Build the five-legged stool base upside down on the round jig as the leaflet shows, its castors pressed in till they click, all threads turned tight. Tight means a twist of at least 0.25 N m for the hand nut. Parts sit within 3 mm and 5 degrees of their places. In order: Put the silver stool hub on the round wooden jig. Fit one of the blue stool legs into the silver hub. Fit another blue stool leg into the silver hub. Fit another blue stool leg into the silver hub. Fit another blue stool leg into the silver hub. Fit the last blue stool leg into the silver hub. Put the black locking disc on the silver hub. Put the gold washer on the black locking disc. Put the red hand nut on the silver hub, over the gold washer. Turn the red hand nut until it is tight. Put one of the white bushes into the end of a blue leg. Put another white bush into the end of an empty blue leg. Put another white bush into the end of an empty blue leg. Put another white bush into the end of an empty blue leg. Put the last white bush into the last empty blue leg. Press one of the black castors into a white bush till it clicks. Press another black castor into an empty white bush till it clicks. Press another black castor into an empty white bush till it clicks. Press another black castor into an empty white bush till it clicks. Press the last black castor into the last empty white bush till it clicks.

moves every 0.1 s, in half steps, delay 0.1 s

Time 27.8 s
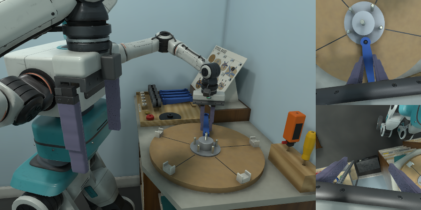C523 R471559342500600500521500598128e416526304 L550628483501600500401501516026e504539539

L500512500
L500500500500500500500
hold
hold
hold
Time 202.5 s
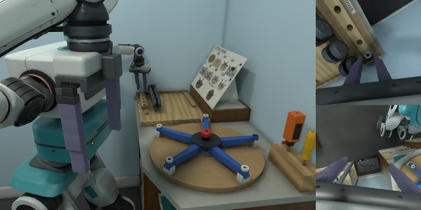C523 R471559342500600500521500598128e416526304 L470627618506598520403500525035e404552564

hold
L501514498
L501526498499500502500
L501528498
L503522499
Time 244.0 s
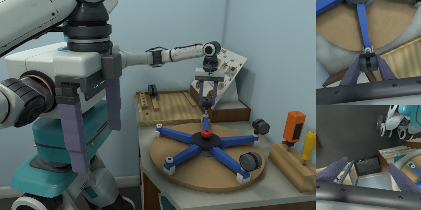C523 R471559342500600500521500598128e416526304 L556610514500600503402500518047e494561551

L498510499
L500510500
L500510500
L500510500
L500510500
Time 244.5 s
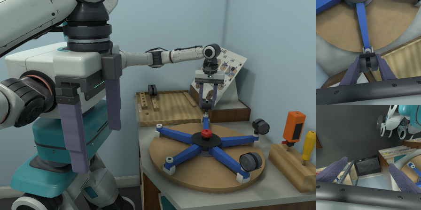C523 R471559342500600500522500598128e416526304 L555613513500600503402500518047e494562551

L500510500
L500510500
L500510500
L500512500
L500512500
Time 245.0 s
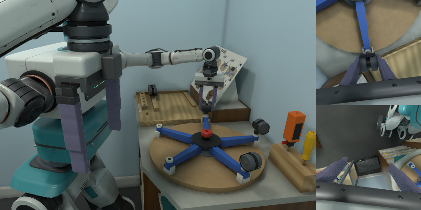C523 R471559342500600500522500598128e416526304 L555616513500600503402500518047e493563551

L500510500
L500516500499500502500
L500520500
L500524500
L499530502
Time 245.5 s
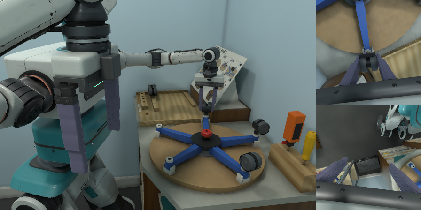C523 R470559342500600500521500598128e416526304 L556617513501600503402500518047e493563551

L499534502
L499538502
L502504501
hold
hold
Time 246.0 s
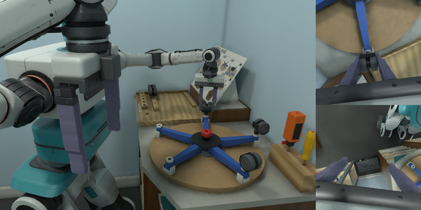C523 R471559342500600500522500598128e416526304 L556617513500600504402500518047e493564551

hold
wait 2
L499502502
L499498502
hold
hold
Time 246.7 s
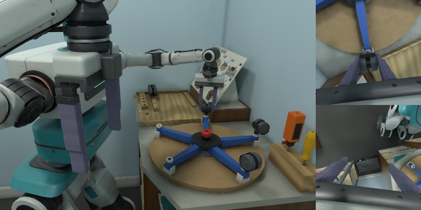C523 R471559342500600500522500598128e416526304 L556617513500600503402500518047e493564551

L499500502499500502513
hold
hold
hold
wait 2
L501494498
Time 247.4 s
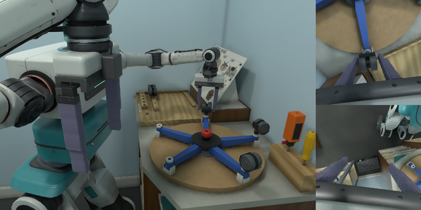C523 R471559342500600500521500598128e416526304 L555617514500600503402499518060e493564551

L501468498
L499438502
L492412509e503464502
L482404524500498500500e492448514
L459432555497496501500e457452543
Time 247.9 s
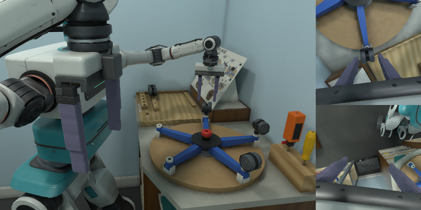C523 R471559342500600500521500598128e416526304 L554601515500600503402500518060e494559551

L439468583497494501500
L430494596497492501500
L428508595496490502500
L429516593496490502500
L431518594496490502500
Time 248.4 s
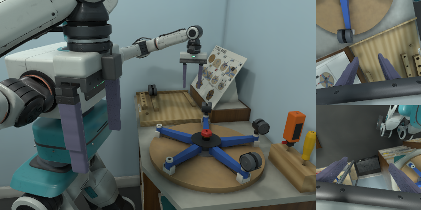C523 R471559342500600500522500598128e416526304 L537596538500600500401500511060e474552565

L430518596495488502500
L430518596495488502500
L431518594497488501500
L431518594497488501500
L430518596496488500500
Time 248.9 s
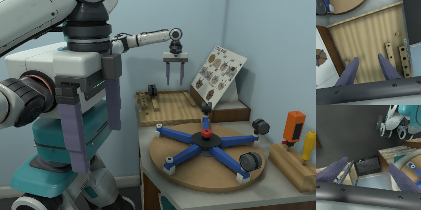C523 R471559342500600500522500598128e416526304 L517601565500600496400500500060e446547573

L430518596496490500500
L432520595497490501500e447496495
L432520595497490501500
L433524593497492501500
L434528587500492500500
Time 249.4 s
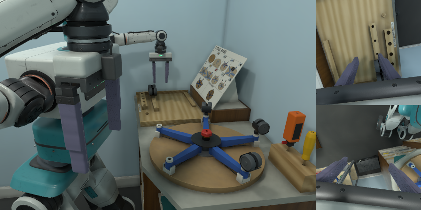C523 R471559342500600500521500598128e416526304 L498607592501600491401500490060e428544572

L450534568500494500500
L467534546
L484520523502498501500
L496506507
L500500500
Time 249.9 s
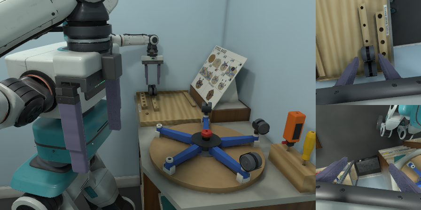C523 R471559342500600500522500598128e416526304 L488614605501600490401500486060e424544571

hold
L500502500
L500514500
L501526498
L501534498501502498500
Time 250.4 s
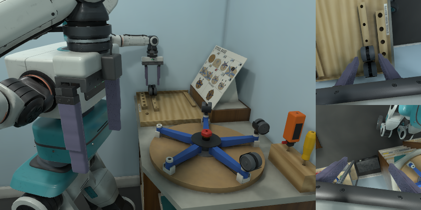C523 R471559342500600500521500598128e416526304 L488616605501600491401499486060e424544571

L500540500
L500540500
L503536499
L500530500
L500522500
